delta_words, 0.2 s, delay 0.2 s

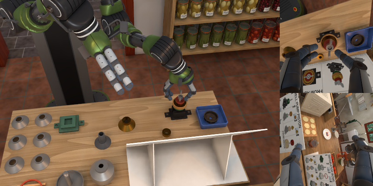R -38 484 459, 55 57 -61, -1 -73 -69, 126, tips 0 -75 146, 12 74 147, -12 74 147. L 145 844 737, 0 100 0, 98 0 -22, 44, tips 0 31 146, 12 -30 147, -12 -30 147. Camera 968, -1 74 67, 100 1 0

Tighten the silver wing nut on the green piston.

R right 0 L left 39 away 11 tipaway 0t500500500i500500500m500500500
